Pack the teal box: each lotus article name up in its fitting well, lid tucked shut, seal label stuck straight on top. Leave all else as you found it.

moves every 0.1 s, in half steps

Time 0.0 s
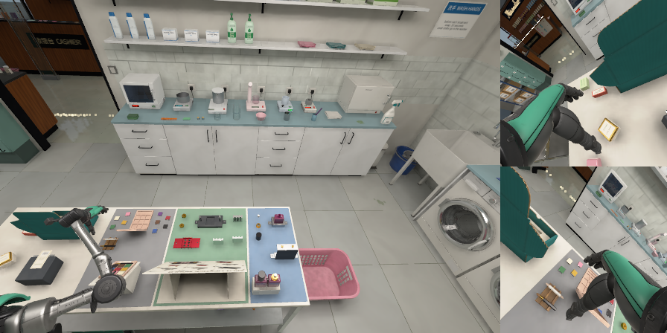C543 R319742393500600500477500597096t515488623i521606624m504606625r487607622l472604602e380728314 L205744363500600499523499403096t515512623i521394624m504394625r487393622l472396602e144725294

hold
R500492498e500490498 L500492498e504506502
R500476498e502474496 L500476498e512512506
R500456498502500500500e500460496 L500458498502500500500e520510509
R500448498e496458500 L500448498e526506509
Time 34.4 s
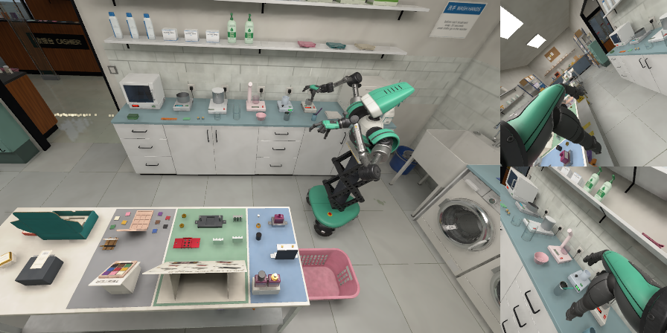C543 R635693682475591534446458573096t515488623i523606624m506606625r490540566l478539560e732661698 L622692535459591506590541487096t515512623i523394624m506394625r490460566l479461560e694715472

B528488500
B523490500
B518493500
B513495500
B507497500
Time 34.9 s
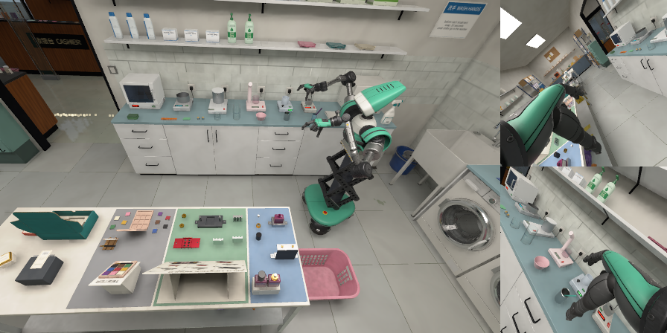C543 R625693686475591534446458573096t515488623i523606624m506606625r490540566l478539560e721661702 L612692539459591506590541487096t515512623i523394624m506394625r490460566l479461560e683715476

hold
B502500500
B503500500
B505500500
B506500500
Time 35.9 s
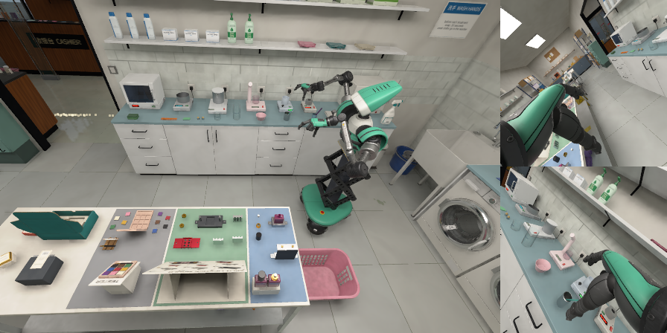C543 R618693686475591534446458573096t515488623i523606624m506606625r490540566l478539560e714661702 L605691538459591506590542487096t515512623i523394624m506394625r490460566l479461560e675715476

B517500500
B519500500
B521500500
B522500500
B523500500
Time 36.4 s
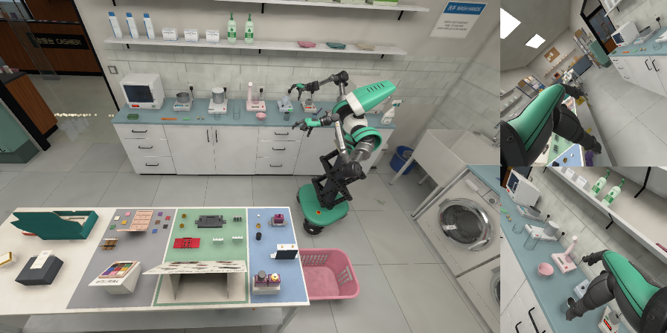C543 R608693686475591534446458573096t515488623i523606624m506606625r490540566l478539560e704661702 L595691538459591506590542487096t515512623i523394624m506394625r490460566l479461560e666715476

B525500500
B527500500
B529500499
B530500499
B531500500
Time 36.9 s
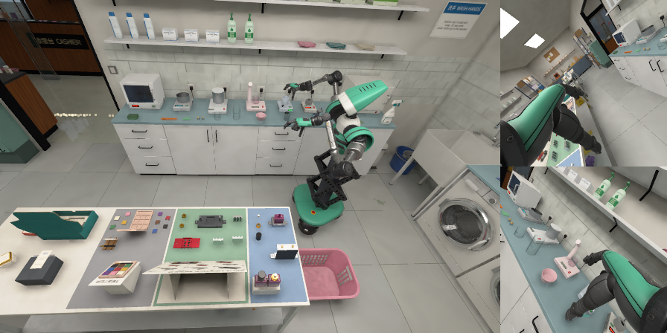C543 R594693686475591534446458573096t515488623i523606624m506606625r490540566l478539560e690661702 L581691538459591506590542487096t515512623i523394624m506394625r490460566l479461560e652715476

B533500500
B534500500
B535500500
B536500500
B539500500
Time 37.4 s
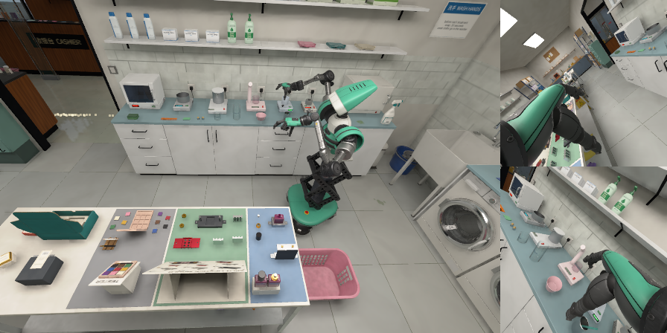C543 R577693685475591534446458573096t515488623i523606624m506606625r490540566l478539560e673661701 L563691537459591506590542487096t515512623i523394624m506394625r490460566l479461560e635715475

B539500500
B540500500
B541500499
B543500499
B544500500
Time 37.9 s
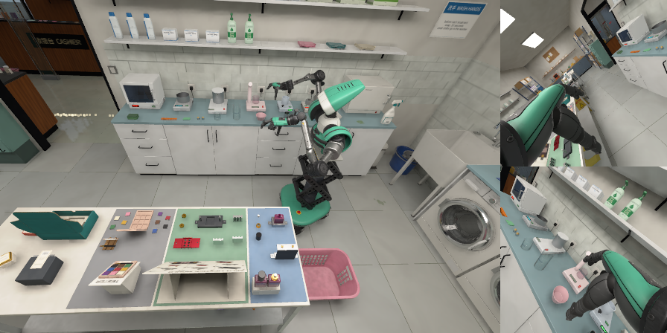C543 R556693685475591534446458573096t515488623i523606624m506606625r490540566l478539560e653661701 L543691537459591506590542487096t515512623i523394624m506394625r490460566l479461560e614715475

B544500500
B545500500
B546500500
B547500500
B547500500
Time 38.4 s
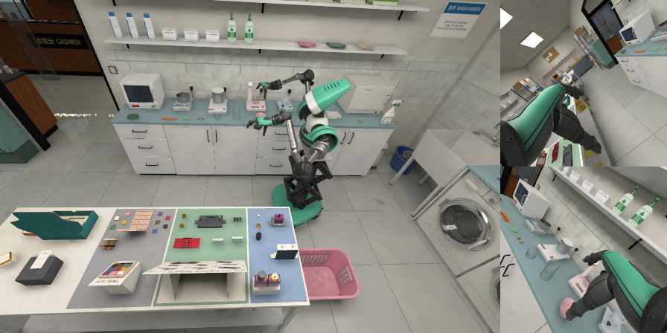C543 R533693684475591534446458573096t515488623i523606624m506606625r490540566l478539560e630661700 L520691536459591506590542487096t515512623i523394624m506394625r490460566l479461560e592715474

B548500499
B549500500
B550500500
B550500500
B550500499
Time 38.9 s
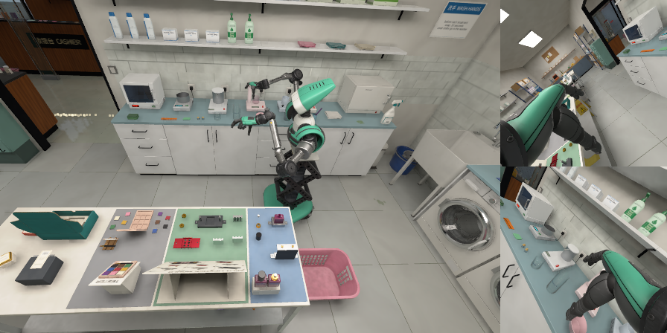C543 R508693683475591534446458573096t515488623i523606624m506606625r490540566l478539560e606661699 L495691536459591506590542486096t515512623i523394624m506394625r490460566l479461560e567715473

B550500500
B551500500
B551500500
B551500499
B551500500
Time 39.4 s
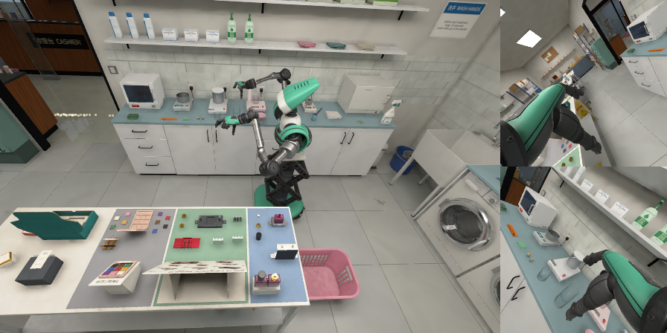C543 R483693683475591534446458573096t515488623i523606624m506606625r490540566l478539560e581661698 L469691535459591506590542486096t515512623i523394624m506394625r490460566l479461560e542715473

B552500500
B551500500
B551500499
B551500500
B551500500
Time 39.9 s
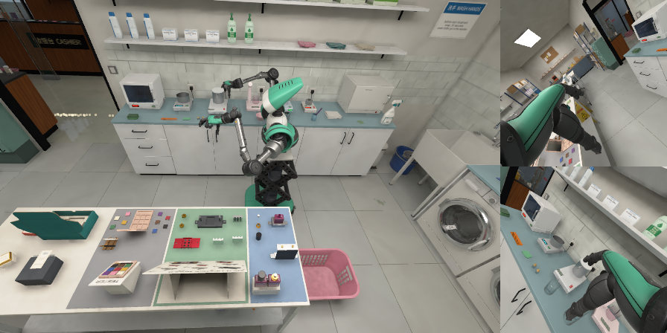C543 R458693682475591534446458573096t515488623i523606624m506606625r490540566l478539560e555661698 L444691535459591506590542486096t515512623i523394624m506394625r490460566l479461560e516715472

B551500500
B550500499
B550500500
B549500500
B549500500
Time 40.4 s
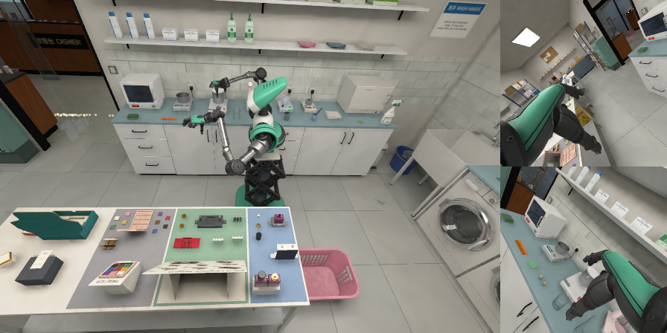C543 R433693682475591534446458573096t515488623i523606624m506606625r490540566l478539560e530661697 L419691534459591506590542486096t515512623i523394624m506394625r490460566l479461560e491715471

B548500499
B548500500
B547500500
B546500500
B546500499
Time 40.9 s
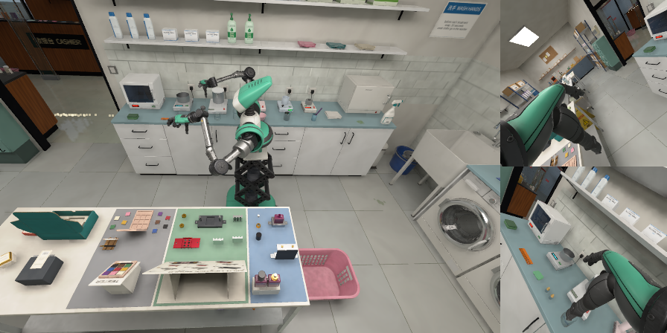C543 R409693681475591534446458573096t515488623i523606624m506606625r490540566l478539560e507661697 L395691534459591506590542486096t515512623i523394624m506394625r490460566l479461560e467715471

B545500500
B544500500
B542500500
B542500499
B541500500
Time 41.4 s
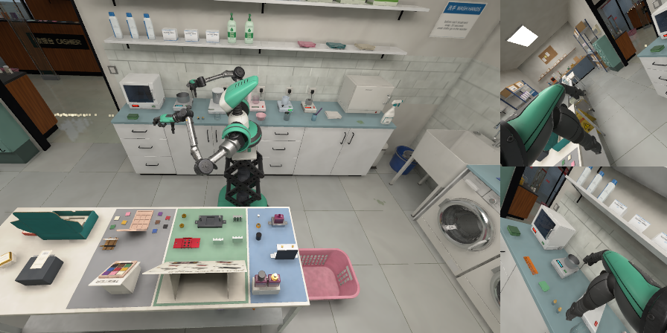C543 R388693681475591534447458573096t515488623i523606624m506606625r490540566l478539560e485661696 L374691533459591506590542486096t515512623i523394624m506394625r490460566l479461560e445715470

B540500500
B538500500
B537500499
B536500500
B534500500
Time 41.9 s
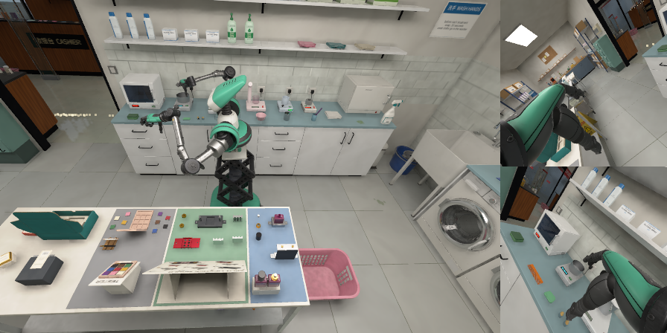C543 R369693680475591534446458573096t515488623i523606624m506606625r490540566l478539560e466661696 L355691533459591506590542486096t515512623i523394624m506394625r490460566l479461560e426715470

B533500500
B532500500
B531500500
B529500500
B527500500
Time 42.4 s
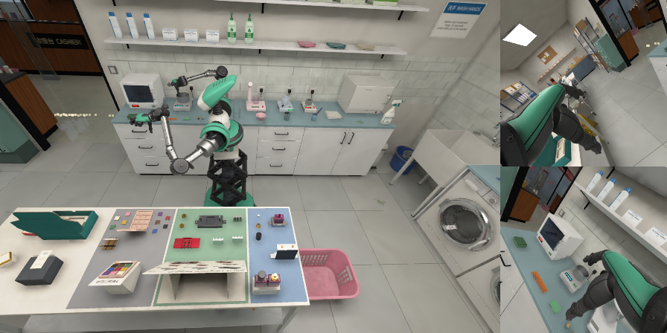C543 R353693680475591534446458573096t515488623i523606624m506606625r490540566l478539560e450661695 L339691532459591506590541486096t515512623i523394624m506394625r490460566l479461560e410715470

B526500500
B524500500
B523500500
B521500500
B520500499
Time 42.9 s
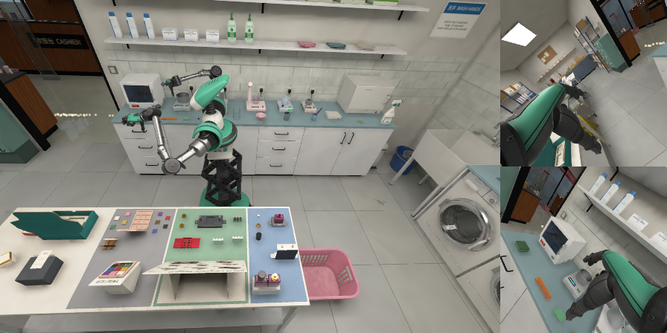C543 R342693680475591534447458573096t515488623i523606624m506606625r490540566l478539560e438661695 L328691532459591506590542486096t515512623i523394624m506394625r490460566l479461560e398715469

B517500500
B516500500
B514500500
B513500499
B511500500
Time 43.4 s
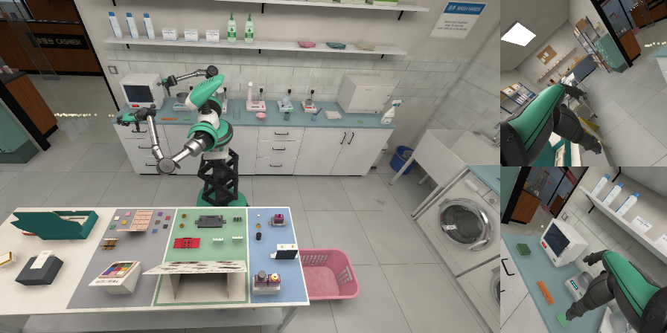C543 R335693680475591534447458573096t515488623i523606624m506606625r490540566l478539560e431661695 L320691532459591506590542486096t515512623i523394624m506394625r490460566l479461560e390715469

B509500500
B507500500
B505500500
B504500500
hold
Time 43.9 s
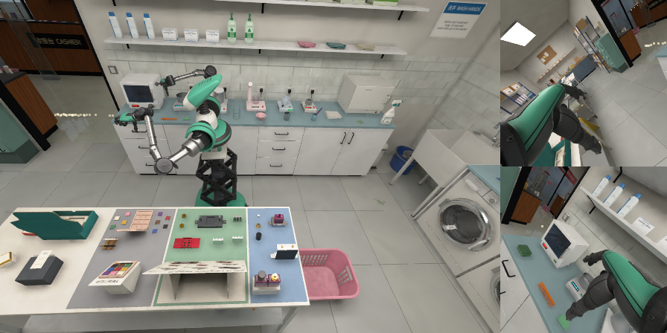C543 R332693680475591534447458573096t515488623i523606624m506606625r490540566l478539560e427661695 L317691532459591506590542486096t515512623i523394624m506394625r490460566l479461560e387715469

B502499502
B504497506
B508494512
B512491518
B516488525
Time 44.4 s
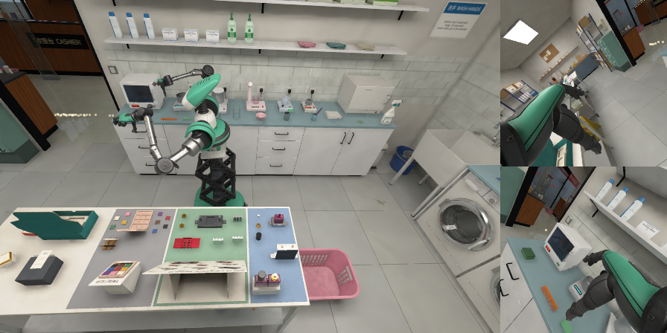C543 R325692678474591533444458571096t515488623i523606624m506606625r490540566l478539560e421661697 L316691530458591505590542489096t515512623i523394624m506394625r490460566l479461560e387715470

B520485531
B523482537
B527480543
B531478549
B535476553
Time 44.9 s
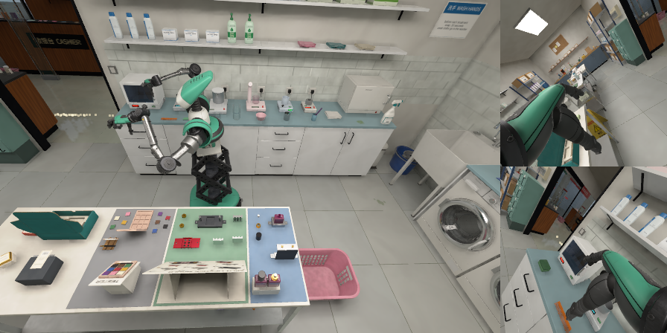C543 R299692670469591529434458562096t515488623i523606624m506606625r490540566l478539560e393661701 L311691522458591499591542502096t515512623i523394624m506394625r490460566l479461560e390715472

B538473558
B541471562
B543470566
B545469569
B547468572
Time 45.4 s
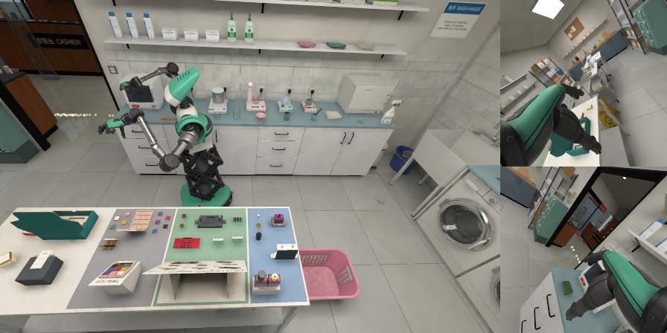C543 R260693650464591521422458546096t515488623i523606624m506606625r490540566l478539560e347661701 L305691508460591489588542523096t515512623i523394624m506394625r490460566l479461560e393715477

B549467575
B550466576
B551465578
B552465578
B552465578
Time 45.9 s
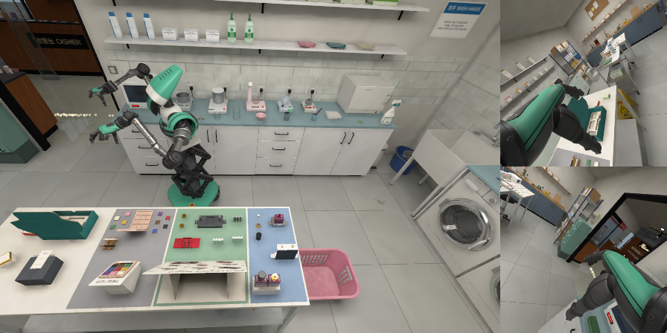C543 R222693615459591511412458524096t515488623i523606624m506606625r490540566l478539560e292661688 L303691491464591479579542545096t515512623i523394624m506394625r490460566l479461560e396715484

B551465578
B551465577
B550466576
B548467573
B546469571
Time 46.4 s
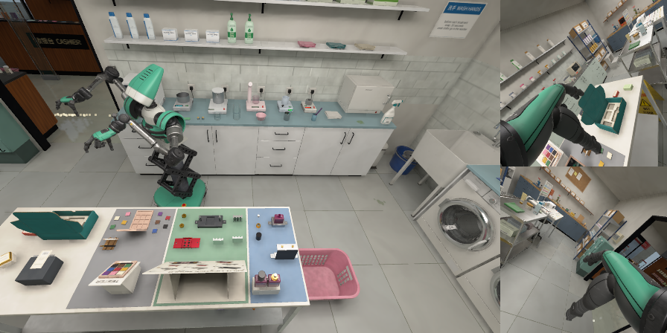C543 R194693572458591500409458500096t515488623i523606624m506606625r490540566l478539560e243661660 L305691473471591470564542564096t515512623i523394624m506394625r490460566l479461560e397715491

B545469568
B542471564
B539472560
B536475556
B533476551
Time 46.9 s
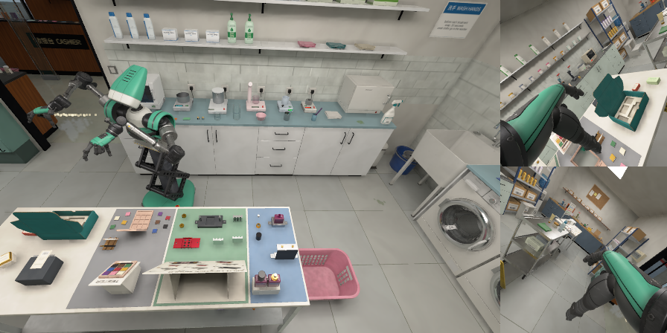C543 R181693533459591491411458481096t515488623i523606624m506606625r490540566l478539560e209661629 L310691459478591465549542576096t515512623i523394624m506394625r490460566l479461560e396715497

B530479546
B526481540
B522484535
B518486528
B514489522
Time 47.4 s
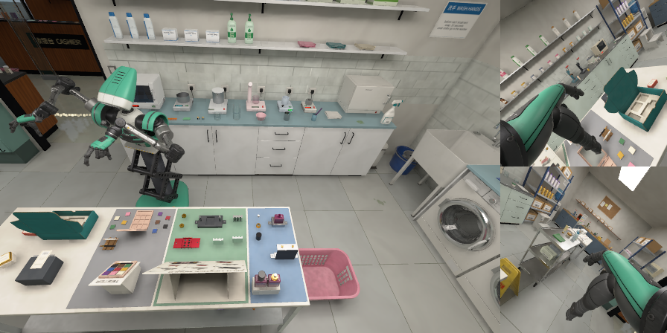C543 R177693508460591486414458470096t515488623i523606624m506606625r490540566l478539560e192661606 L315691452482591462539541582096t515512623i523394624m506394625r490460566l479461560e395715500

B510492516
B506496510
hold
hold
hold
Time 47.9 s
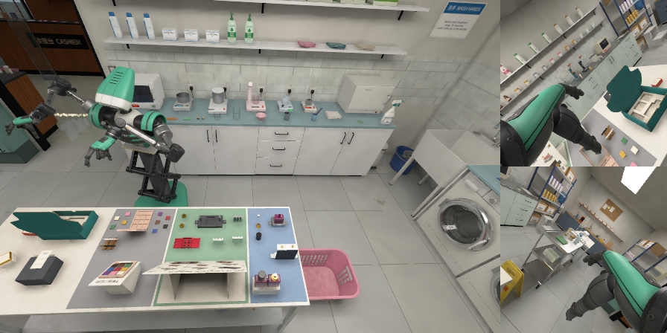C543 R178693504461591485415458468096t515488623i523606624m506606625r490540566l478539560e188661600 L316691451483591462537542583096t515512623i523394624m506394625r490460566l479461560e395715501

hold
hold
hold
hold
hold
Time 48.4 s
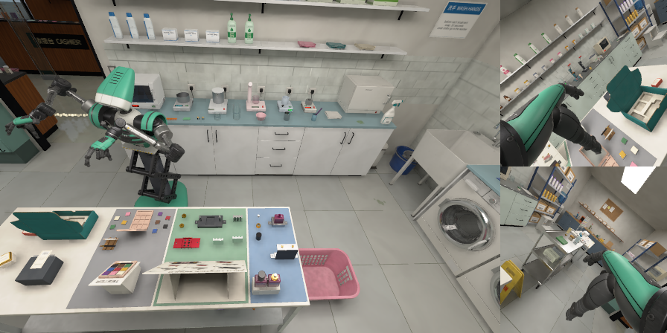C543 R177693504461591485415458468096t515488623i523606624m506606625r490540566l478539560e188661600 L316691451483591462537542583096t515512623i523394624m506394625r490460566l479461560e395715501

hold
B501497504
B504490511
B509481522
B513472531
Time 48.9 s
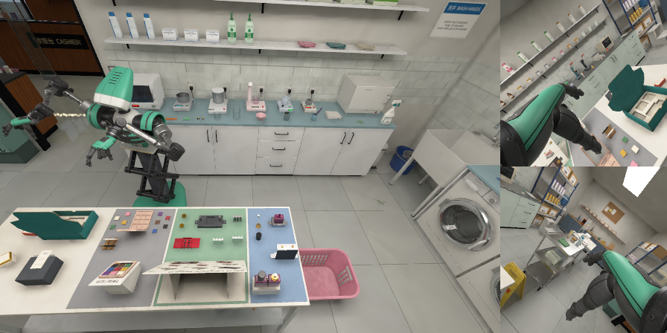C543 R177692499461591483417457465096t515488623i523606624m506606625r490540566l478539560e184661596 L317691451484591461534542584096t515512623i523394624m506394625r490460566l479461560e393715503

B517464541
B520457550
B524450559
B527445565
B531440570
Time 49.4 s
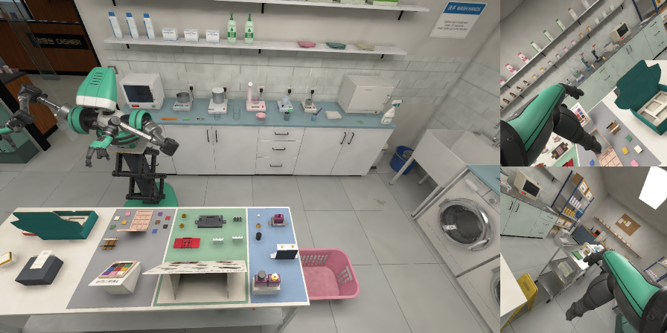C543 R168692470465591476425458449096t515488623i523606624m506606625r490540566l478539560e159661569 L315691450492591459517542589096t515512623i523394624m506394625r490460566l479461560e382715515

B533437575
B534433578
B534432580
B535432580
B534434579
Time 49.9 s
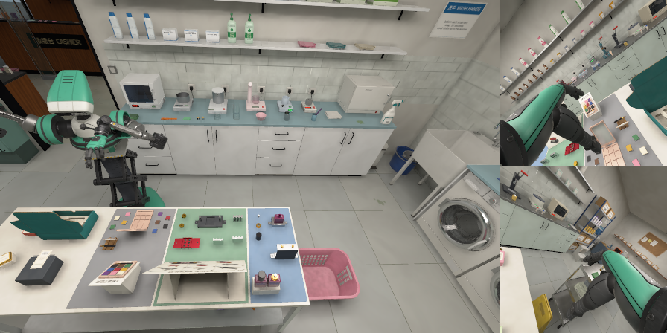C543 R167693428473591468441458431096t515488623i523606624m506606625r490540566l478539560e132661521 L314691448504591458493542591096t515512623i523394624m506394625r490460566l479461560e361715529

B533436576
B531439572
B529443566
B525448559
B521455552
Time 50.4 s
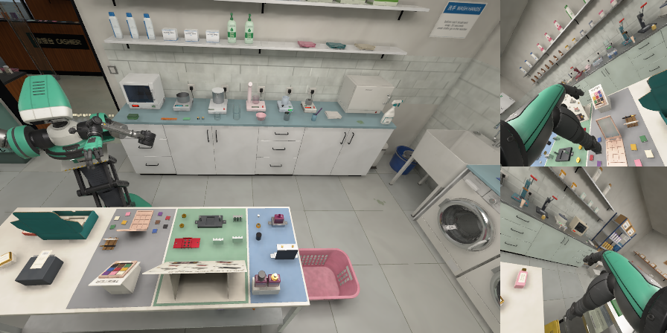C543 R175693392481591463459458419096t515488623i523606624m506606625r490540566l478539560e120661474 L313691445513591461472541587096t515512623i523394624m506394625r490460566l479461560e340715536

B517462544
B514470535
B510478525
B506488514
hold
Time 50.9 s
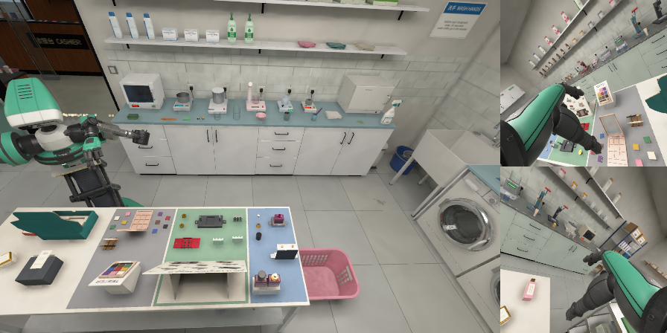C543 R181693378485591461467458416096t515488623i523606624m506606625r490540566l478539560e118661451 L313691444517591462464541584096t515512623i523394624m506394625r490460566l479461560e330715538

hold
hold
hold
hold
hold
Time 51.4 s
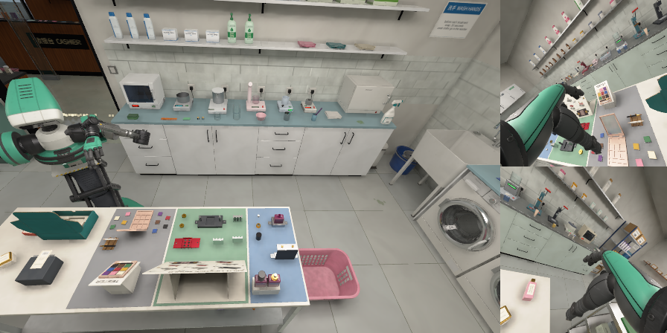C543 R181693379484591461467458416096t515488623i523606624m506606625r490540566l478539560e118661451 L314691445517591462464542583096t515512623i523394624m506394625r490460566l479461560e330715538

hold
hold
hold
hold
Ri498496501m498495500
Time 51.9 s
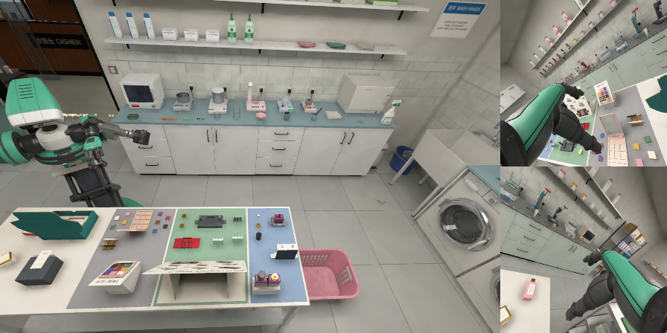C543 R181693379484591461467458416096t515488623i523605624m506606625r490540566l478539560e118661451 L314691445517591462464542583096t515512623i523394624m506394625r490460566l479461560e330715537

Ri498493502m498483501
Ri499483504m498483501
Ri501483503m498487502
Ri501482502m499489501
Ri500482500m500488501
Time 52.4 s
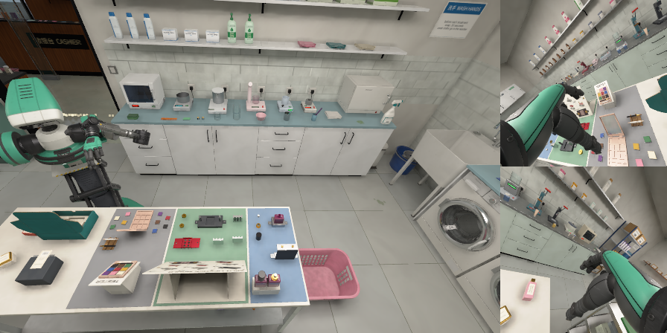C543 R181693379484591461467458416080t515488623i522581629m503583627r490540566l478539560e118661451 L314691445517591462464542583096t515512623i523394624m506394625r490460566l479461560e330715537

Ri499483499m500488500
Ri499483498m500488500
Ri499485497m501488499
Rm501488498
Rm501490498
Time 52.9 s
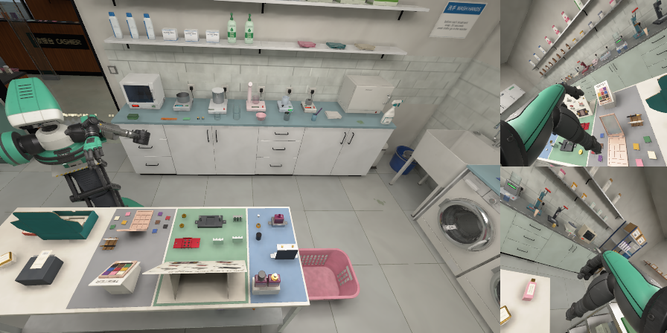C543 R181693379484591461467458416058t515488623i521558625m504564626r490540566l478539560e118661451 L314691445517591462464542583096t515512623i523394624m506394625r490460566l479461560e330715537

Rm500494499
hold
R494506492504492500500
R487520475510480502500
R480538453516466507500
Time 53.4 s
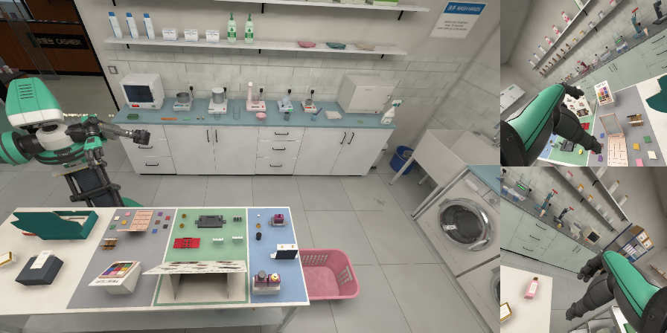C543 R180695376487592464475461411055t515488623i521557625m504560626r490540566l478539560e115664450 L314691446517591462464542583096t515512623i523394624m506394625r490460566l479461560e330715537

R475556437520452509500
R475570429522444511500
R481580427519440513500e467596481
R491588428517438513500e483574481
R501598428515438513500e495562476
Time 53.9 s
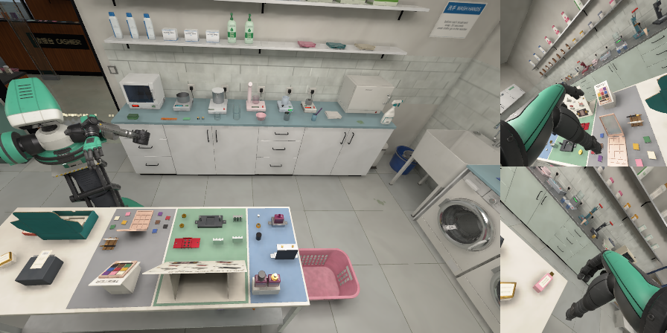C543 R176714358492596475524477406055t515488623i521557625m504560626r490540566l478539560e106686445 L314691445517591462464542583096t515512623i523394624m506394625r490460566l479461560e330715537

R507594438512446510500
R508576454508460508500
R509554468506470506500
R507546472504476506500
R505548474504476506500e531626465
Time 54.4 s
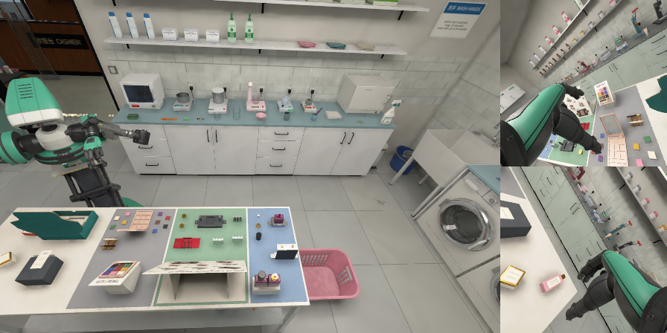C543 R177731348493597478553485417055t515488623i521557625m504560626r490540566l478539560e109705437 L314691445517591462464542583096t515512623i523394624m506394625r490460566l479461560e330715538

R511564466508468508500e543610466
R518592455511456512500
R526608449509446516500
R528610451505440518500
R524596459499438514500
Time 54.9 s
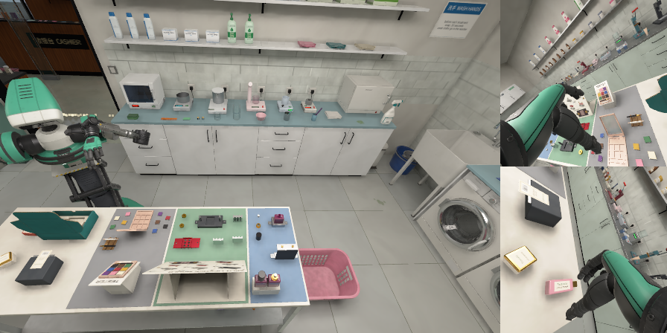C543 R182754337489598481584499445055t515488623i521557625m504560626r490540566l478539560e124728428 L314691445517591462464542583096t515512623i523394624m506394625r490460566l479461560e330715537

R517582465496436510500
R511576470490436506500
R509578472488436503500
R505576478490450502500
R505564486494468500500
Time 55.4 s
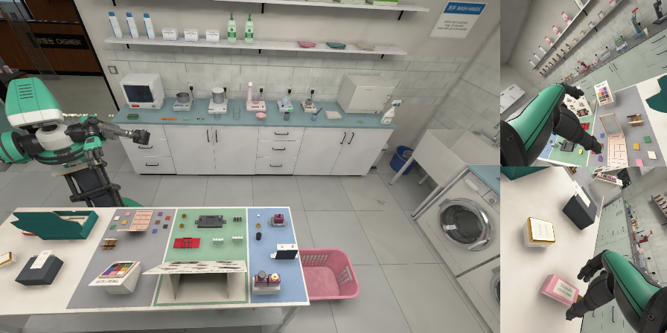C543 R186773330497596471600500491055t515488623i521557625m504560626r490540566l478539560e138734422 L314691445517591462464542583096t515512623i523394624m506394625r490460566l479461560e330715538

R502542494496486500500
R500518498
hold
hold
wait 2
R500502500
